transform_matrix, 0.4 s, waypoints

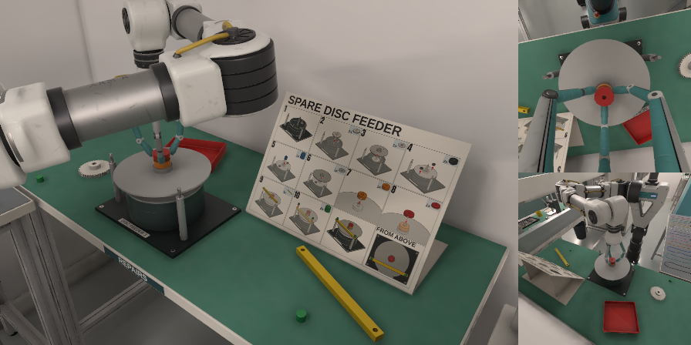R 481 -60 159, 0 0 -100, 64 77 0, 37, tips 0 -25 199, 21 13 199, -22 12 199. Base. Camera -65 -774 627, 67 54 -51, 62 -78 0
matrix: -0.767 0.641 -0.003 0.481 0.641 0.767 0.000 -0.060 0.002 -0.002 -1.000 0.159; gripper: 0.037; thumb: 0.000 -0.025 0.199; index: 0.021 0.013 0.199; middle: -0.022 0.012 0.199
base: 0.000 0.000 0.000

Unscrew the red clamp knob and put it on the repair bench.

matrix: -0.770 0.638 -0.003 0.480 0.638 0.770 0.000 -0.060 0.002 -0.002 -1.000 0.158; gripper: 0.052; thumb: 0.000 -0.033 0.199; index: 0.028 0.016 0.199; middle: -0.028 0.016 0.199
base: -0.001 0.000 0.000
